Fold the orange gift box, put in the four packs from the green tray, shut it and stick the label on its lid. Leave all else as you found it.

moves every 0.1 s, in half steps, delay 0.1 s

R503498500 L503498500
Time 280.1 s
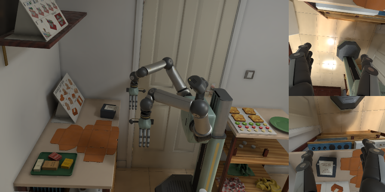C526 R496738698501600500505500400126t500425645i523574647m500574647r477574647e561661738 L515729572500600501494499600126t500576645i523426647m500426647r477426647e588659549

R503496500 L503496500
R501492502e496494498 L501492502e497494502
R501486502e496486498 L501484502e496486501
R503478500e496480498 L503478500e496478501
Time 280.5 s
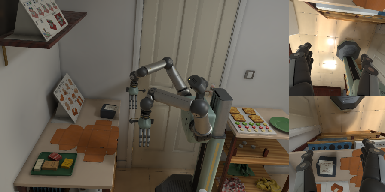C526 R496736698501600500505500400126t500425645i523574647m500574647r477574647e561660738 L515728572500600501494499600126t500576645i523426647m500426647r477426647e588659549

R503472500e496474498 L503472500e496472501
R503464500e496466498 L503464500e496466501
R503458500e498460497 L501456502e497460502
R503452500e499458496 L504452502e496456505
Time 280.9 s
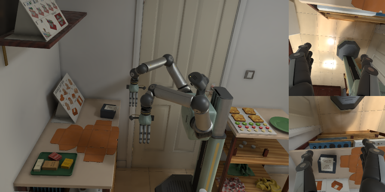C526 R496729698501600500505500400126t500425645i523574647m500574647r477574647e561652738 L515720572500600501494499600126t500576645i523426647m500426647r477426647e588650549

R501446502e500454493 L504446502e497452510
R502450503e498456494 L503450500e498454507
R504454502e498458497 L501454502e495458504
R503456500e496460498 L501456502e494458502
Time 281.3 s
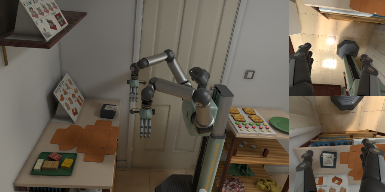C526 R496718699501600500505500400126t500425645i523574647m500574647r477574647e561642738 L515710572500600501494499600126t500576645i523426647m500426647r477426647e588640550

R501458502e496460498 L501458502e496458501
R501458502e496460498 L503458500e496458501
R503456500e498460497 L503456500e496458501
R503456500e498458497 L503454500e497458502
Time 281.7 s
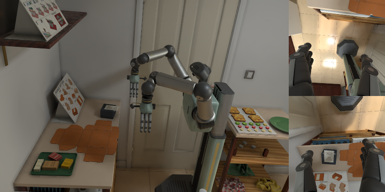C526 R496709698501600500505500400126t500425645i523574647m500574647r477574647e561633738 L515701572500600501494499600126t500576645i523426647m500426647r477426647e588631550

R503458500e498458497 L503456500e496458501
R503458500e496460498 L503458500e494458502
R503454500e496458495 L501454502e495456504
R501454502e498458497 L501456502e495458504
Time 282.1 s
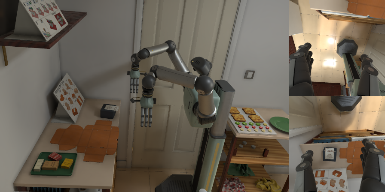C526 R496699698501600500505500400126t500425645i523574647m500574647r477574647e561623738 L515691572500600501494499600126t500576645i523426647m500426647r477426647e588622550

R501458502e496460498 L503458500e496460501
R503456500e498460497 L503456500e497458502
R503456500e498460497 L504456502e495458504
R503458500e496460498 L504458502e494460502
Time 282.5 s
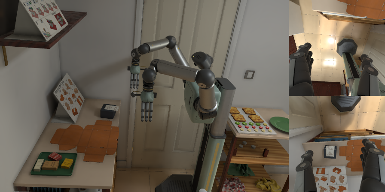C526 R496690698501600500505500400126t500425645i523574647m500574647r477574647e561614738 L515682572500600501494499600126t500576645i523426647m500426647r477426647e588613550

R504460502e496462498 L503460500e496460501
R503460500e496460498 L501460502e494460502
R501458502e498460497 L501456502e495460504
R501458502e498460497 L503456500e495458504
